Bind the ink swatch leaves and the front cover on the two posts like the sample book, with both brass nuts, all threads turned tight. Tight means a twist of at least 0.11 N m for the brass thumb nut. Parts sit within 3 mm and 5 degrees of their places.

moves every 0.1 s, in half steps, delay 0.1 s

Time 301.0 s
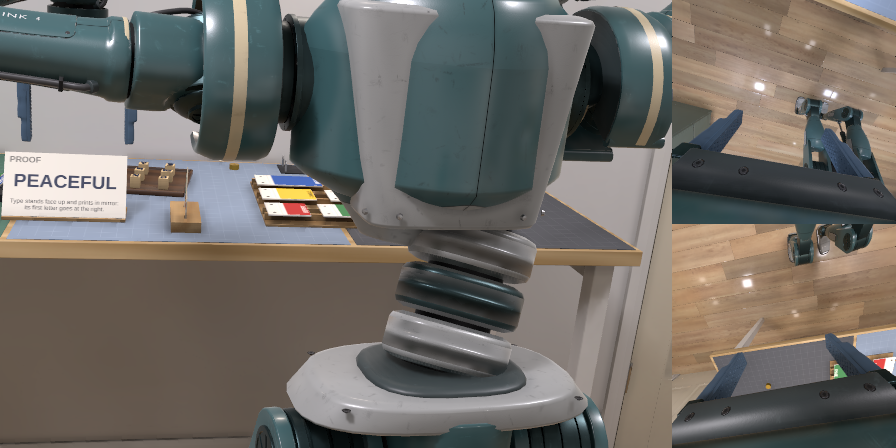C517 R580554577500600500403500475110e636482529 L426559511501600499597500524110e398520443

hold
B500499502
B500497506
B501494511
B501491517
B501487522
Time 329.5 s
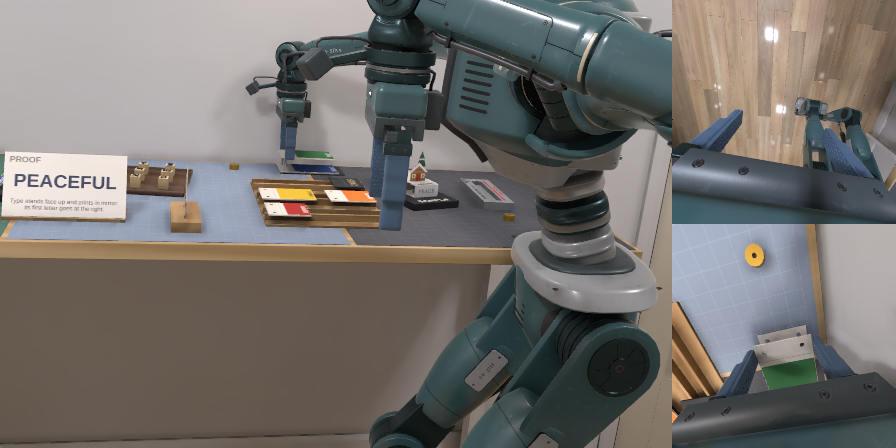C517 R482603720500600500482500598076e546531683 L518559458501600500496500600110e579520417

hold
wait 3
R498502501
R499506503
R499508503
R500508500
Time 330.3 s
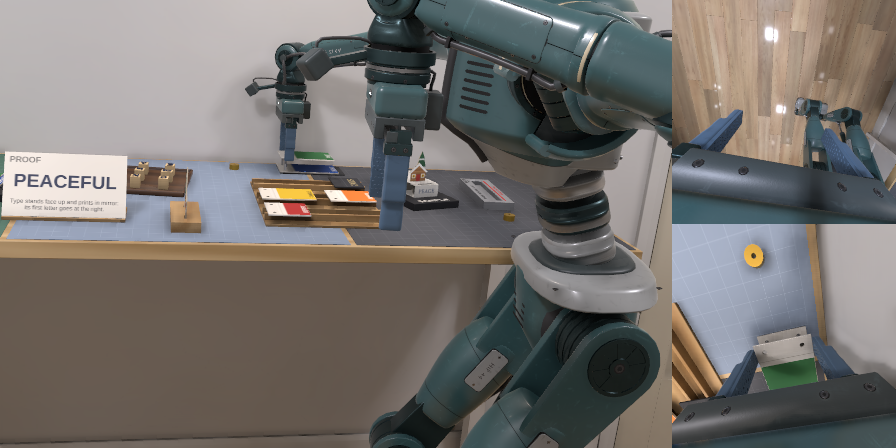C517 R482603720500600500483500598076e545532683 L518559458501600500496500600110e579520417

R499506498
R499504498
R499502498
R499502496
R497504497
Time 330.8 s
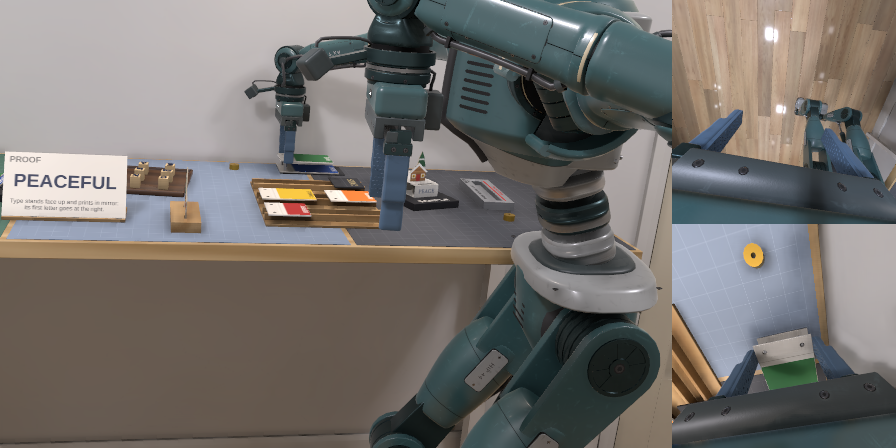C517 R482605719500600500483500598076e545532683 L518559458501600500496500600110e579520417

R499508498
R500508500
R501506502
R501506502
R501504502
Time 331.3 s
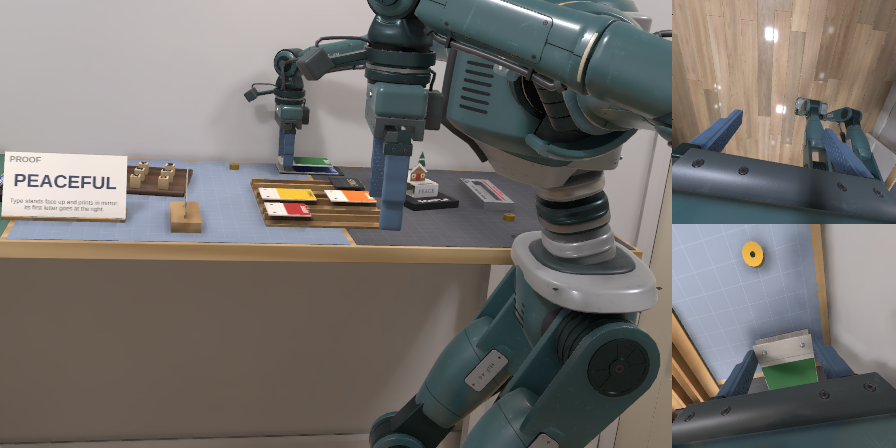C517 R482606719500600500483500598076e544532682 L518559458501600500496500600110e579520417

R501502504
hold
R503502501
R503506501
R501508502
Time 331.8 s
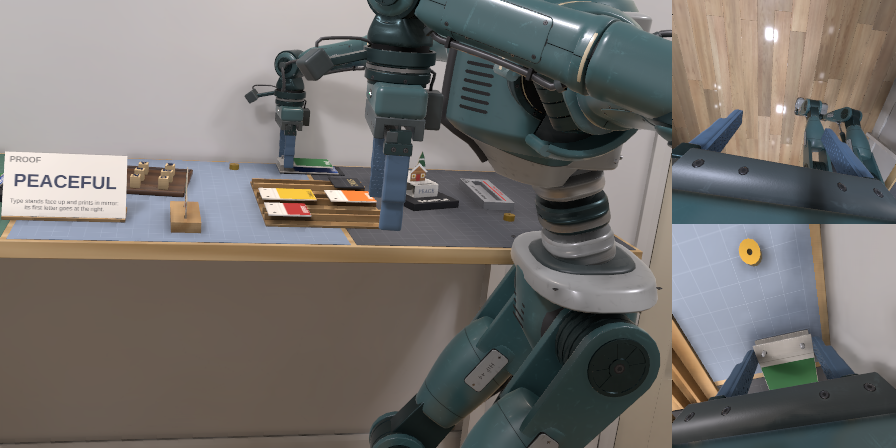C517 R482607720500600500483500598076e544533682 L518559458501600500496500600110e579520417

R500508500
R499508498
R499506498
R500504500
hold
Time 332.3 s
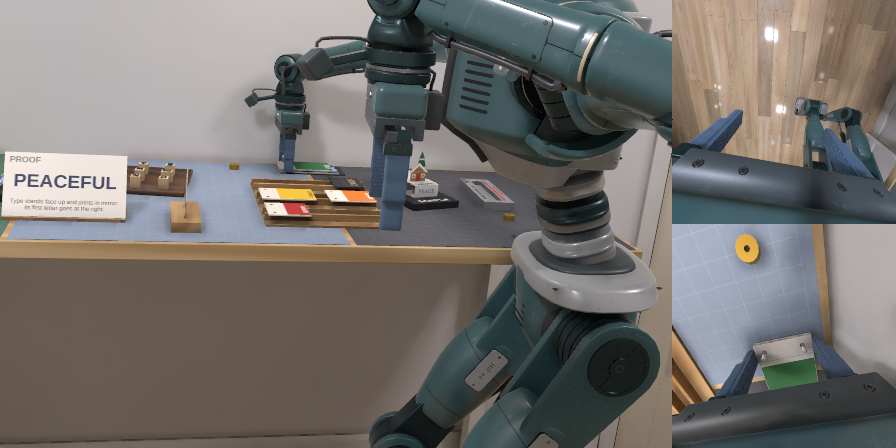C517 R482609720500600500483500598076e543533682 L518559458501600500496500600110e579520417

hold
hold
R500500500500498500516
hold
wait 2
R500490500
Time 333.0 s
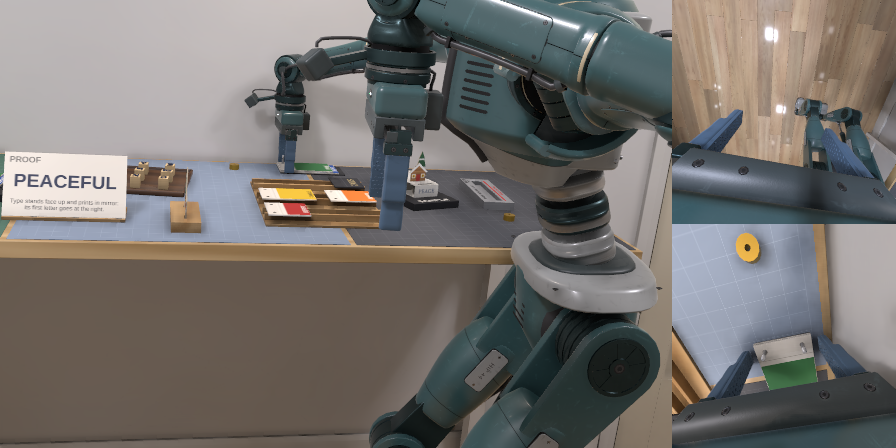C517 R482609720500600500482500598092e543533682 L518559458501600500496500600110e579520417

R500470500
R498448490
R498432473
R496438450
R495462429
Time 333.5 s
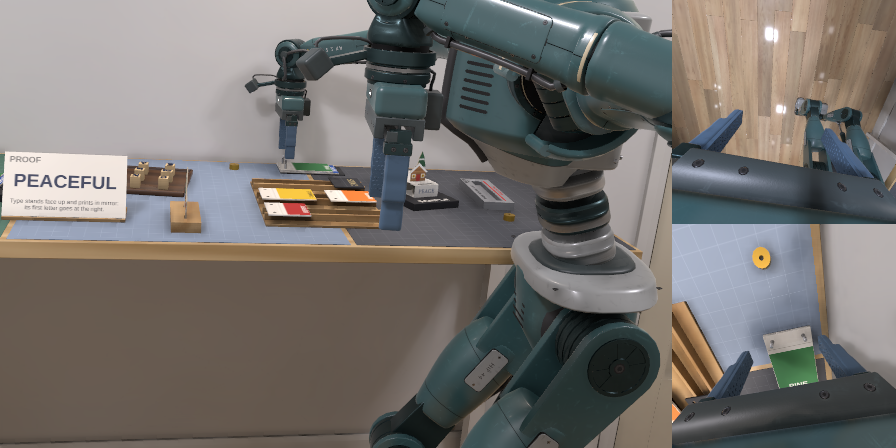C517 R482597716499600500482500598092e550529684 L518559458501600500496500600110e579520417

R493484413
R492496405
R493500400
R492500398
R492500398
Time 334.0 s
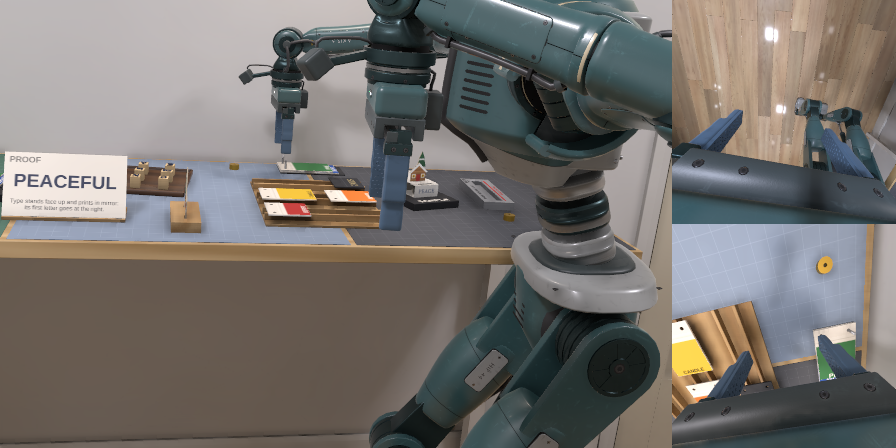C517 R480593691500600501482499598092e554528685 L518559458501600500496500600110e579520417

R491502401
R492502403
R493500400
R493500400499502498500e466500494
R492502403e460500491
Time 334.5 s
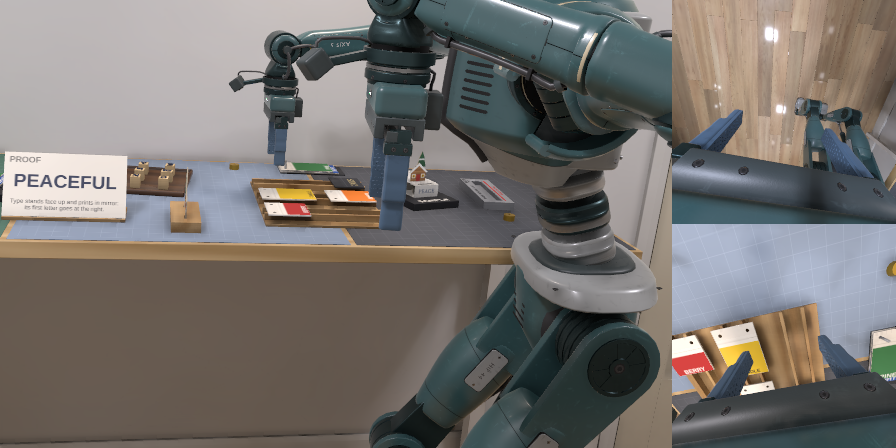C517 R478594663500600501482499598092e548529684 L518559458501600500496500600110e579520417

R492508420e462500491
R496516444e473508491
R499516468e485508495
Re495504498
hold
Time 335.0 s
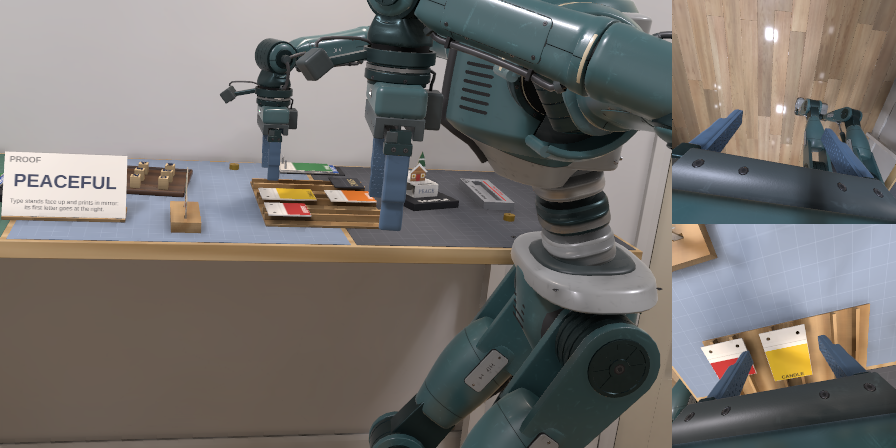C517 R477597647500600500483500598092e542530682 L518559458501600500496500600110e579520417

hold
hold
hold
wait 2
R500516500
R500532500
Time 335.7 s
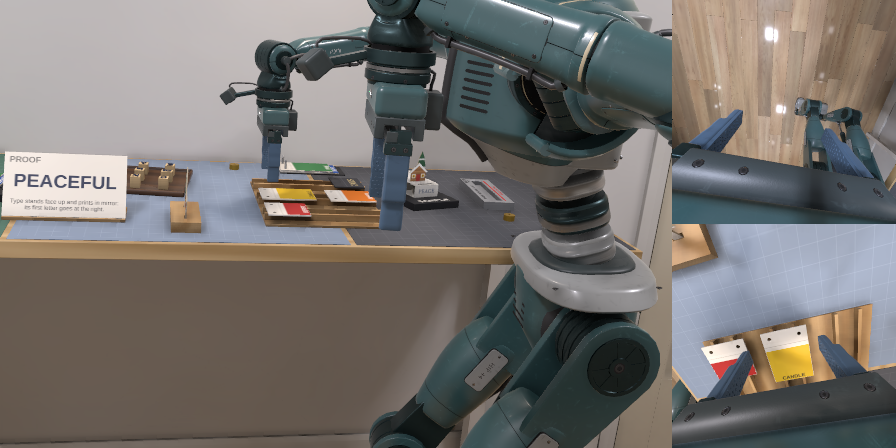C517 R477598647500600500483500598092e542530682 L518559458501600500496500600110e579520417

R500536500
R498532501
R500528500500502500500
R500522500
hold
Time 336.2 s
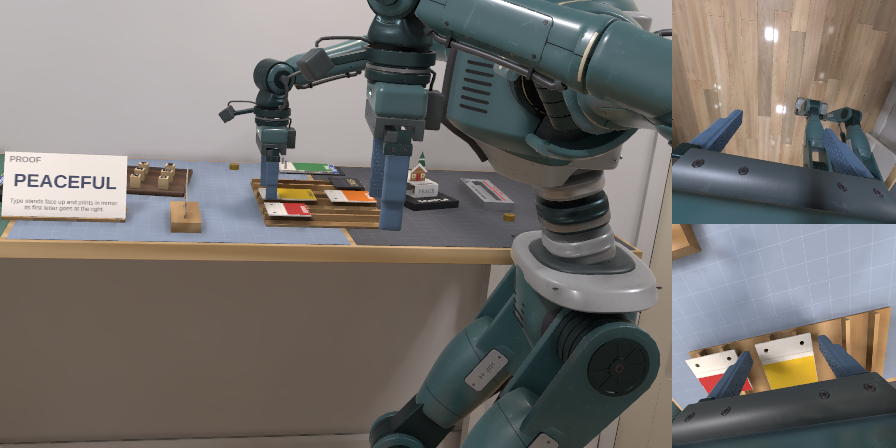C517 R477606647501600500483500599092e540532681 L518559458501600500496500600110e579520417

R500502500
R500500500501500502479
hold
hold
hold
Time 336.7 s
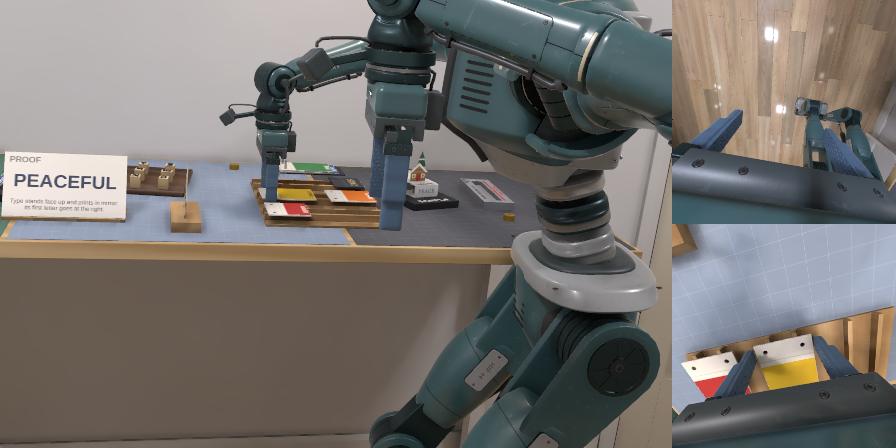C517 R477607647500600500483500599076e541533681 L518559458501600500496500600110e579520417

hold
hold
R500496500500500500492
R501480502
R500460506
R501444525
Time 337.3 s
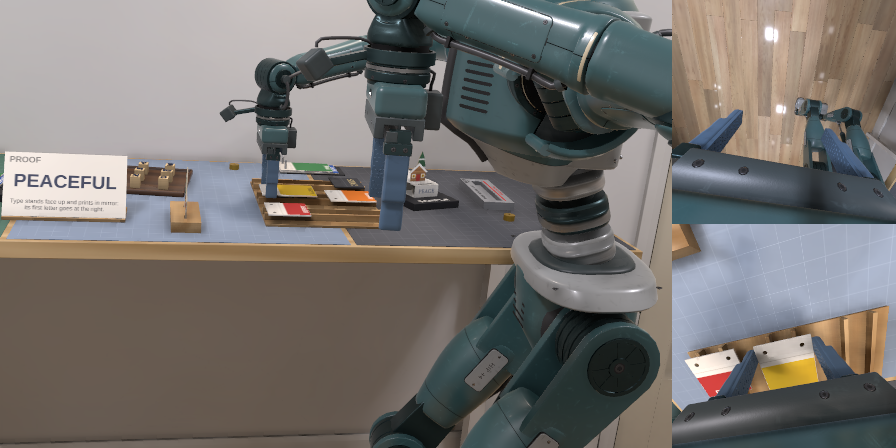C517 R477602648499600500484500599076e542531682 L518559458501600500496500600110e579520417

R502442546
R505462571
R507486589
R508496597
R507500600
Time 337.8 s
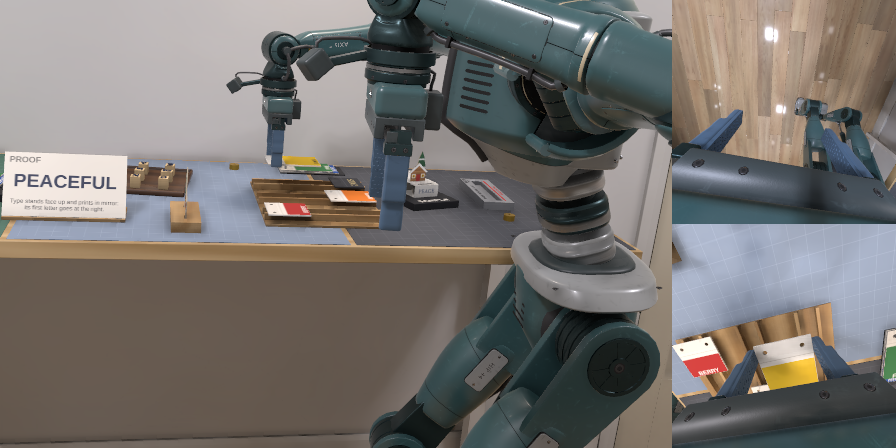C517 R478593668500600500483500599076e551528685 L518559458501600500496500600110e579520417

R507502600500498500500
R508500602
R508500602
R507500600
R507500598
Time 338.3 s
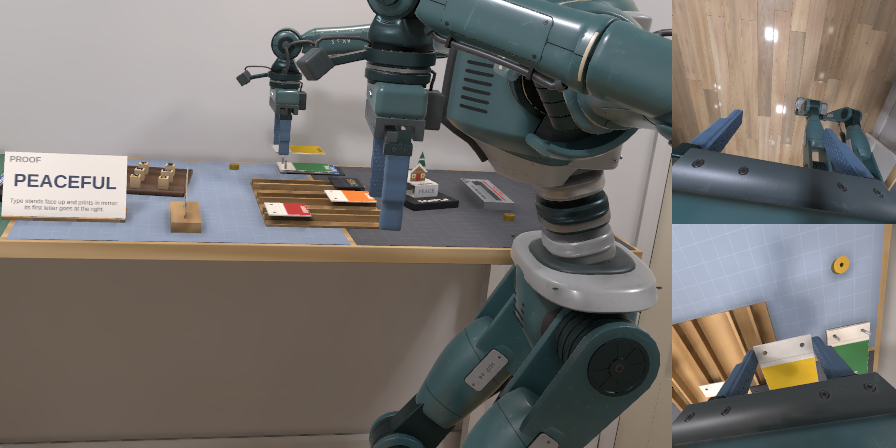C517 R480593696500600499483500598076e553528685 L518559458501600500496500600110e579520417

R507504598
R506518592
R506534579
R503540554e470506494
R502536529
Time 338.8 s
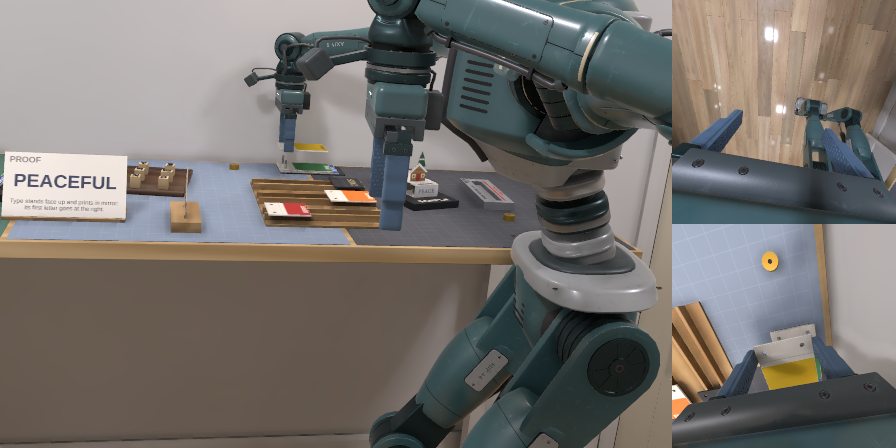C517 R482600718500600499483501598076e546530683 L518559458501600500496500600110e579520417

R500520513
hold
hold
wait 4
R500502500
R497506499500502500500
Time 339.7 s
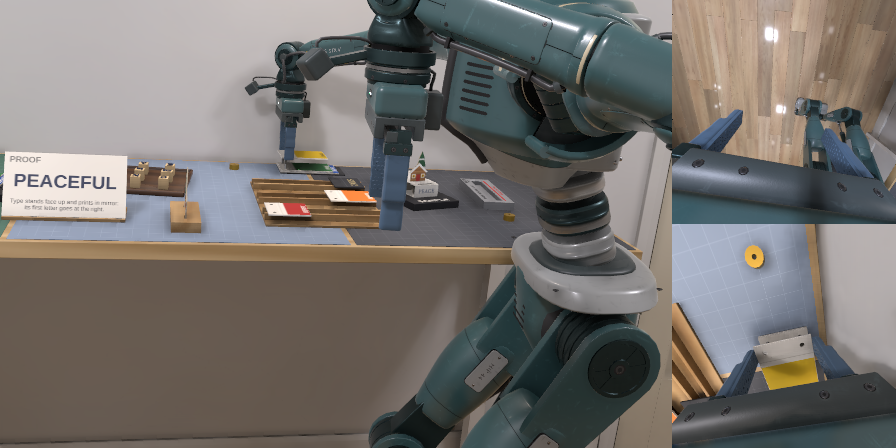C517 R482603720500600500483500598076e545531683 L518559458501600500496500600110e579520417

R497508499
R499508498
R500506500
R501502502
R503504503
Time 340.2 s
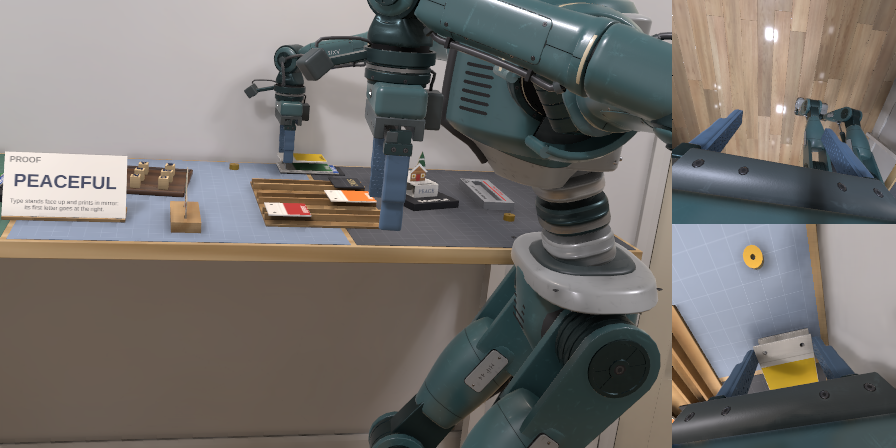C517 R482604720500600500483500599076e544531683 L518559458501600500496500600110e579520417

R503504503
R501504502
R500506500
R500508500
R500508500
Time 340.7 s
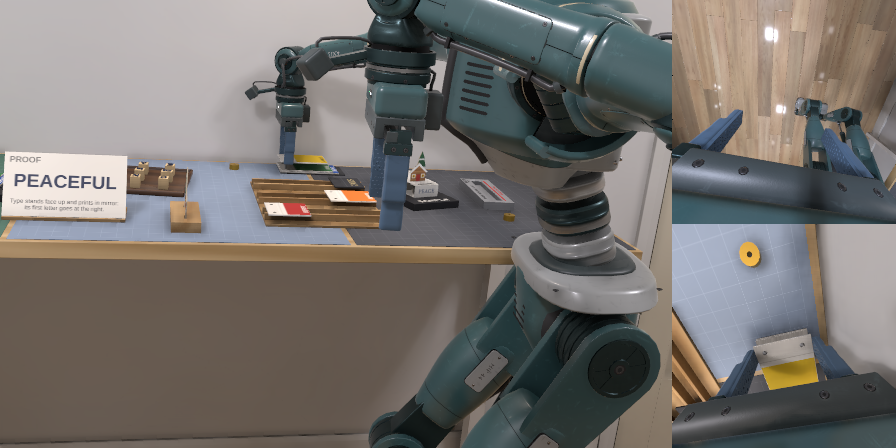C517 R482605720500600500483500599076e544532683 L518559458501600500496500600110e579520417

R499506498
hold
R497504497
hold
R497502499
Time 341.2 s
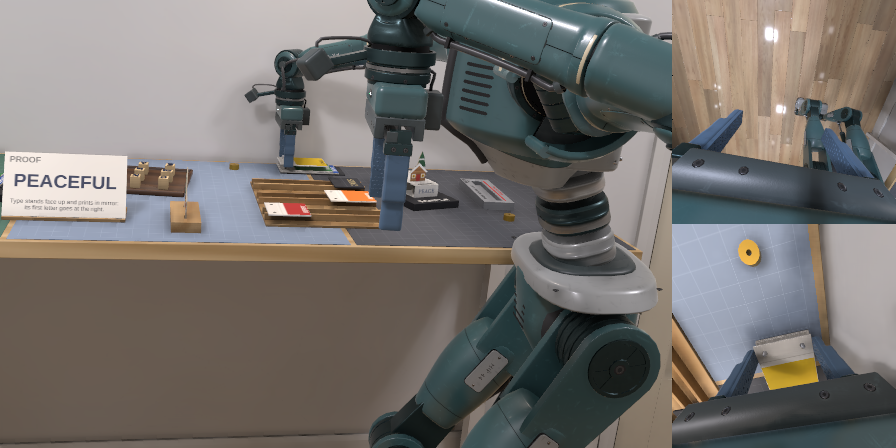C517 R482607720500600500483500599076e544532682 L518559458501600500496500600110e579520417

R499506498
R499508498
R500508500
hold
R500502500
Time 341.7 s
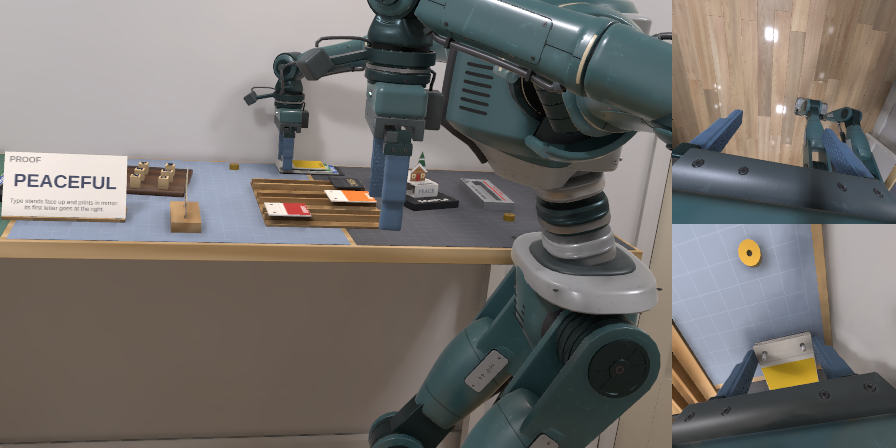C517 R482608720500600500483500599076e543533682 L518559458501600500496500600110e579520417

hold
hold
hold
R500498500500500500516
hold
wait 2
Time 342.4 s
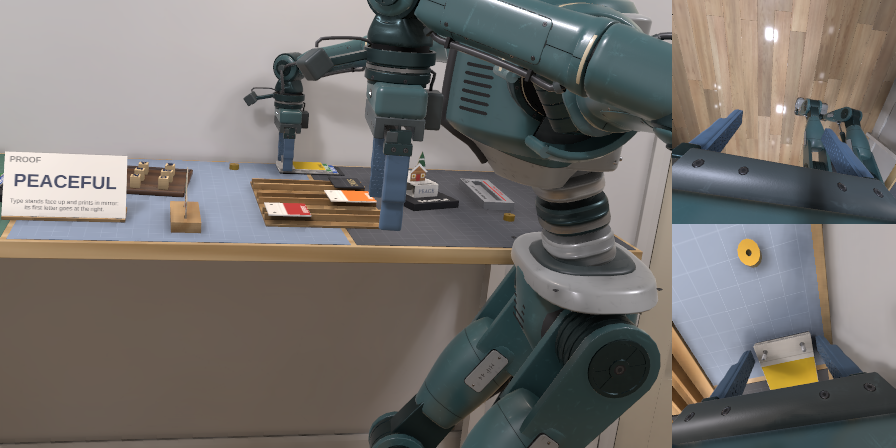C517 R481608719500600500483500599092e543533682 L518559458501600500496500600110e579520417

R500498500
R500482500
R503460497
R508440482
R515434465
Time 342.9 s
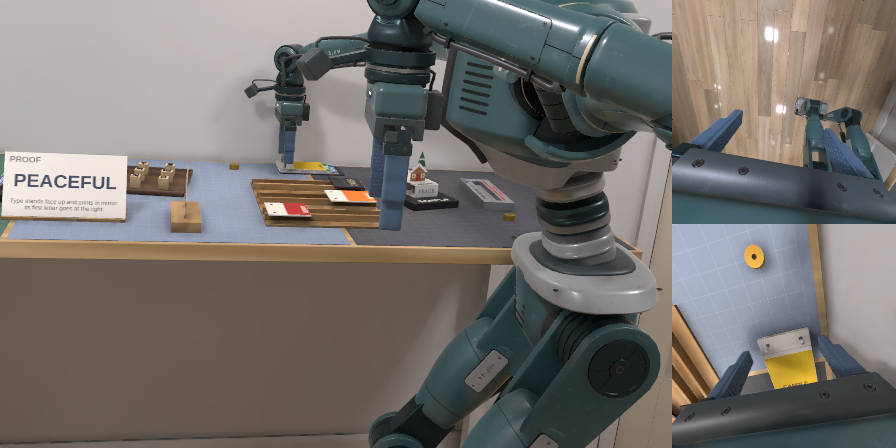C517 R482600718500600500483500599092e547530684 L518559458501600500496500600110e579520417

R523452442
R530478425
R534494413
R537500410
R538502407497500499500
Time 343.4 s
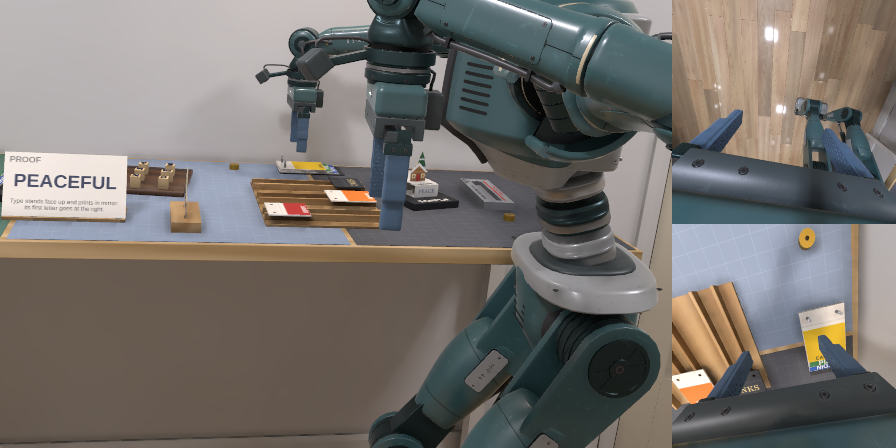C517 R491593697499600501483499599092e564527686 L518559458501600500496500600110e579520417

R536502408
R536502408
R536502408
R536500408
R536500408
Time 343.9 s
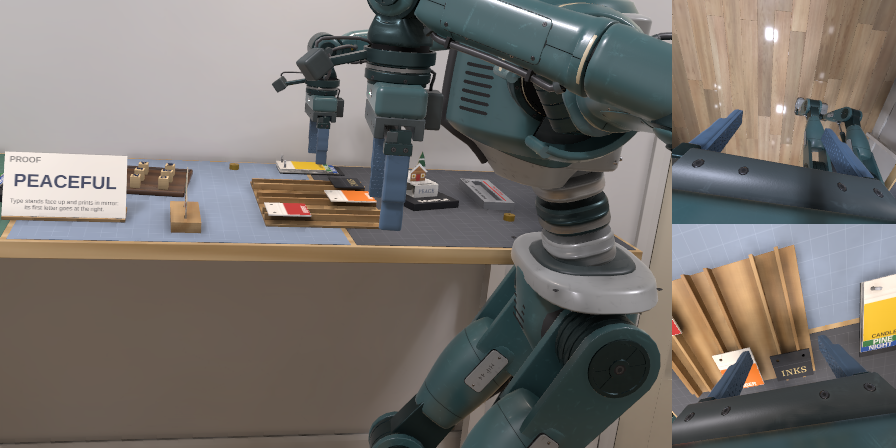C517 R501593672500600501483499599092e573525686 L518559458501600500496500600110e579520417

R537504410
R534508415
R526512437
R515518460499498498500
R506514481
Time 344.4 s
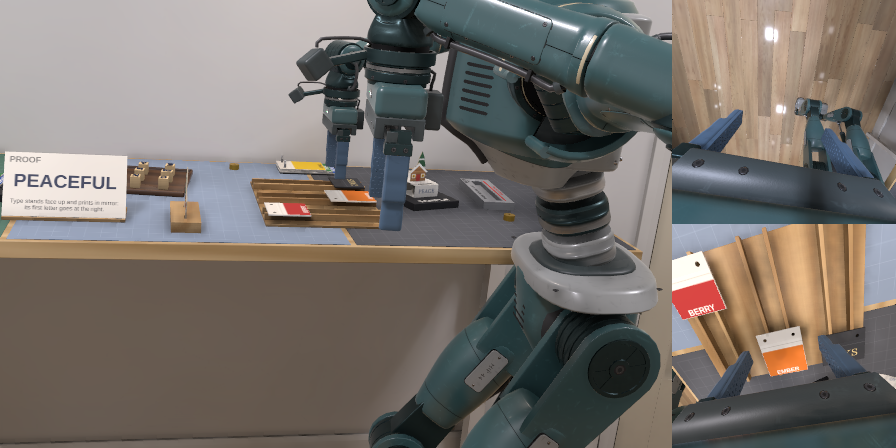C517 R509596653500600501483499599092e573524686 L518559458501600500496500600110e579520417

hold
R500500500498500501500
hold
hold
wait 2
R501516502
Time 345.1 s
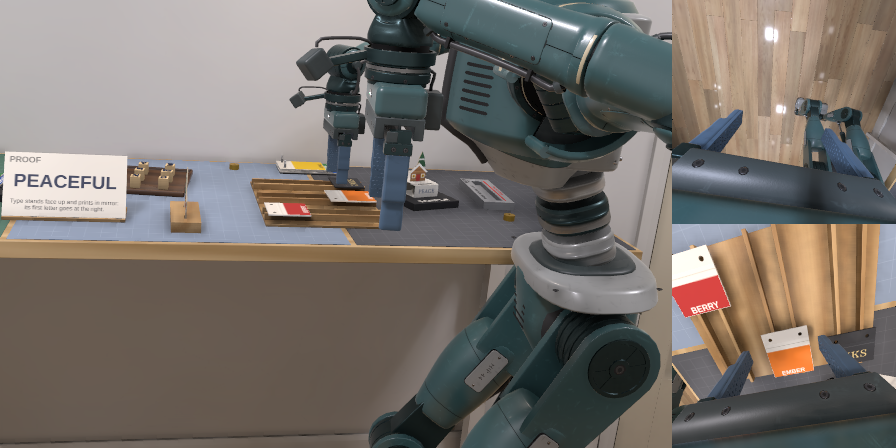C517 R509597652500600500483500598092e573524686 L518559458501600500496500600110e579520417

R501532504
R501536502
R500532500
R502526499
R501520502
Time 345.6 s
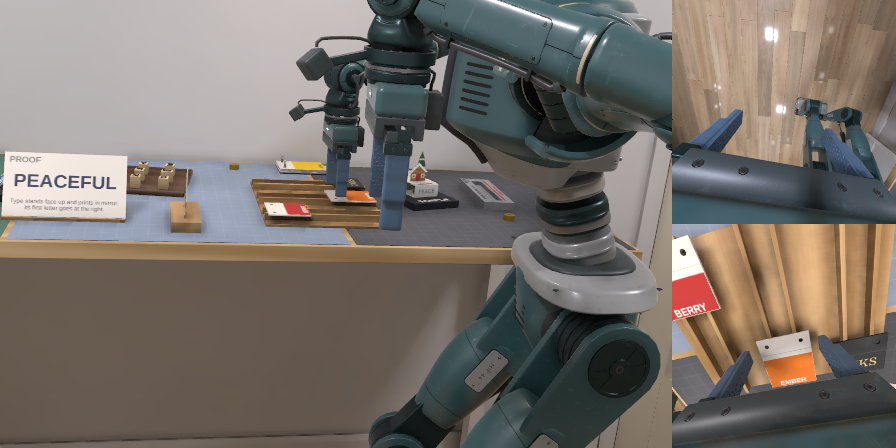C517 R509604653500600500483500598092e571525687 L518559458501600500496500600110e579520417

R500512500
hold
hold
R500500500500500500479
hold
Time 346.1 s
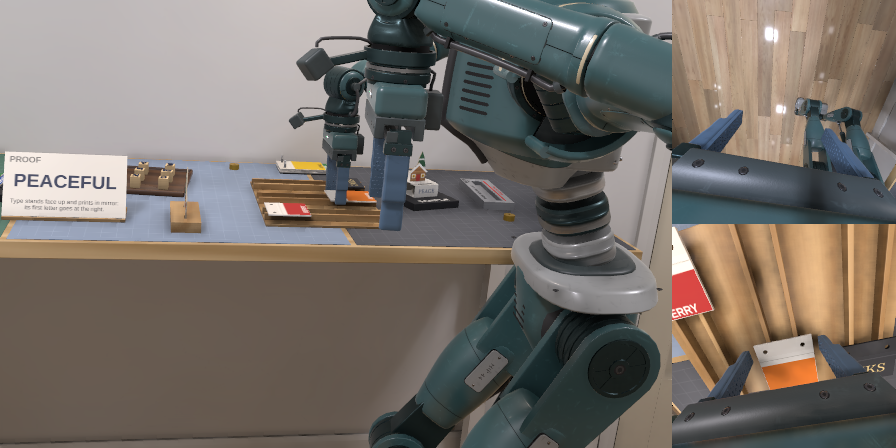C517 R509607653500600500483500598091e570525687 L518559458501600500496500600110e579520417

hold
hold
hold
hold
R500496500500500500492
R499480503
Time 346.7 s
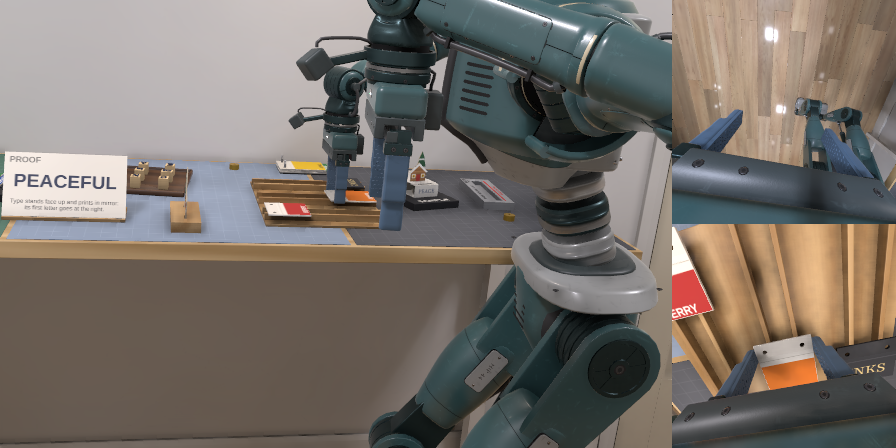C517 R509606653500600500483500598076e570525687 L518559458501600500496500600110e579520417

R498462507e515502501
R491446522e521502499
R482440543
R473460565
R467484583
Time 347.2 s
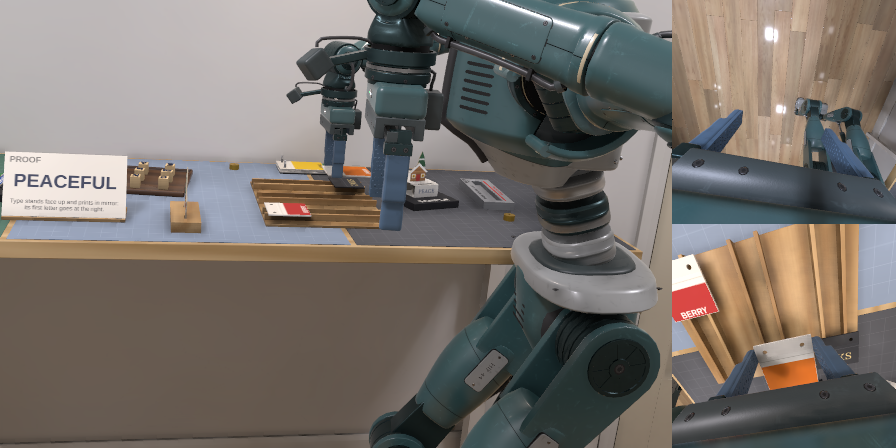C517 R505594662500600499483501598076e575524686 L518559458501600500496500600110e579520417

R463498590
R462500593
R462500593
R462500593503500501500
R462502593
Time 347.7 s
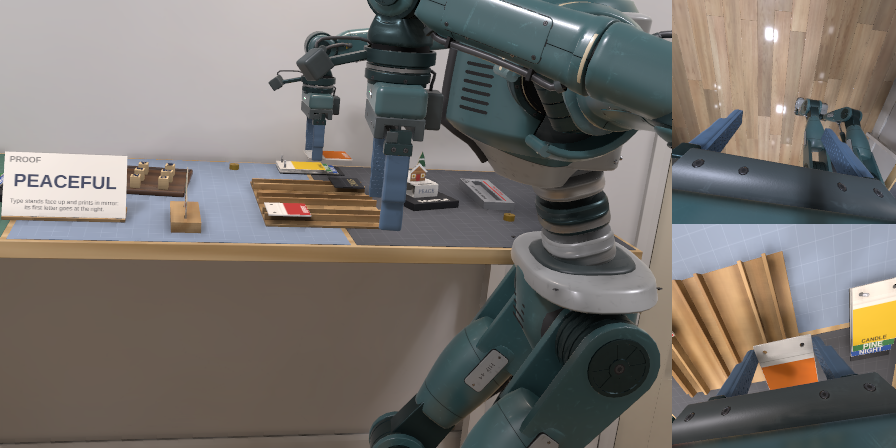C517 R495593687500600499483501598076e568525687 L518559458501600500496500600110e579520417

R464502592
R464500592
R463502590
R464518586
R468536576
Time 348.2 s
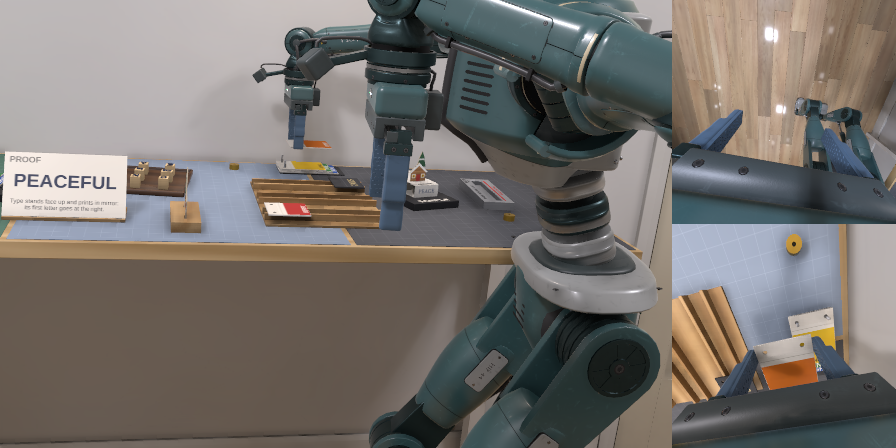C517 R485595712500600499483501598076e553529685 L518559458501600500496500600110e579520417

R479542553
R489536528e467508491
R495520510
R497506503
hold
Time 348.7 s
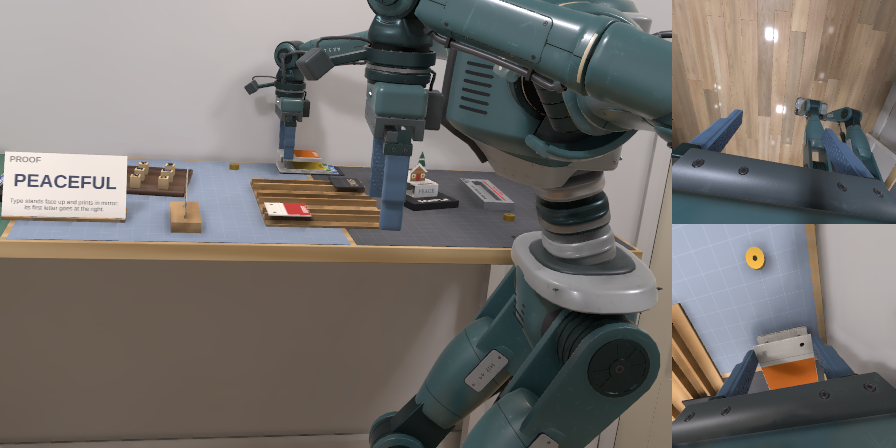C517 R482602720500600500483500598076e545531683 L518559458501600500496500600110e579520417

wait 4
R502502499
R501506502
R501508502
R500508500
R499506498
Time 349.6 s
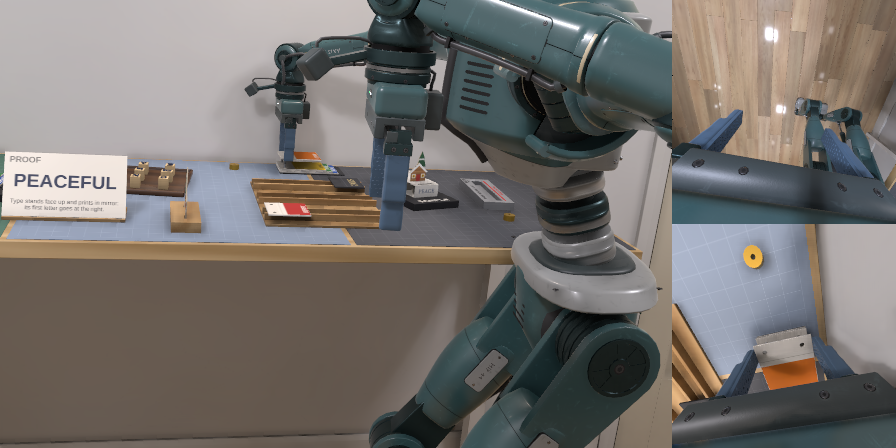C517 R482604720500600500483500598076e544532683 L518559458501600500496500600110e579520417

hold
R497502497
R497502497
R499504498
R499508498
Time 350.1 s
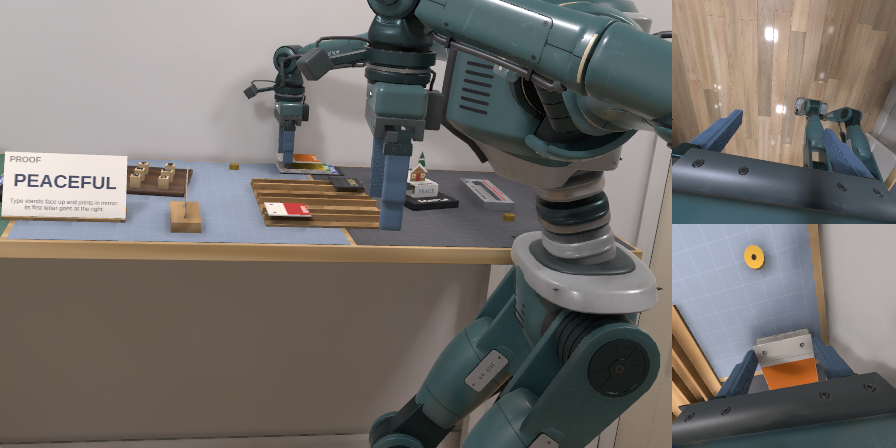C517 R481605719500600500483500598076e544532683 L518559458501600500496500600110e579520417

R500508500
R500506500
R501506502
hold
R503504503
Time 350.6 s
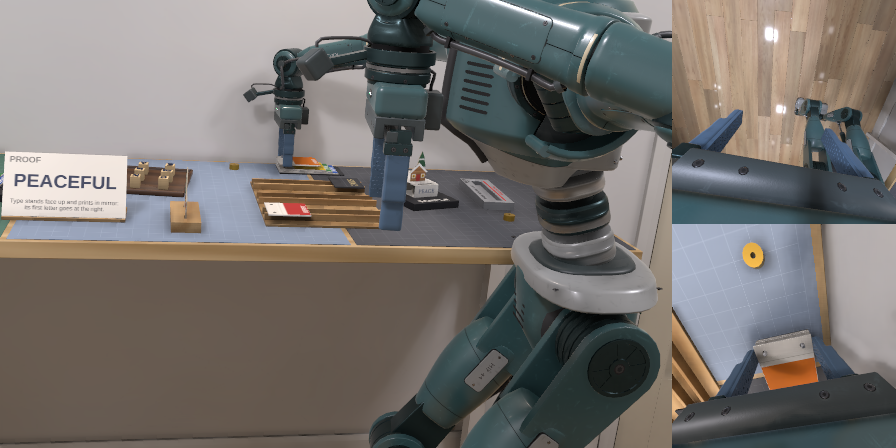C517 R481606719500600500483500598076e543532682 L518559458501600500496500600110e579520417

R504504505
R504506505
R501508502
R500508500
hold
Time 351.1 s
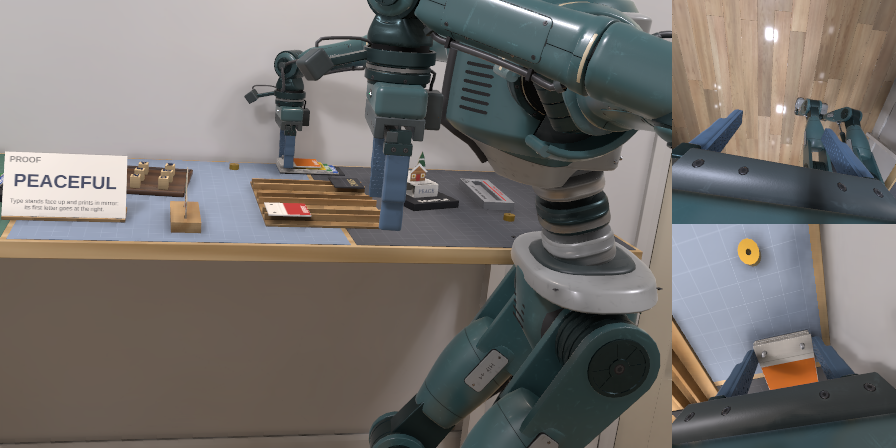C517 R482608720500600500483500598076e543533682 L518559458501600500496500600110e579520417

hold
hold
R500500500500500500516
hold
hold
hold
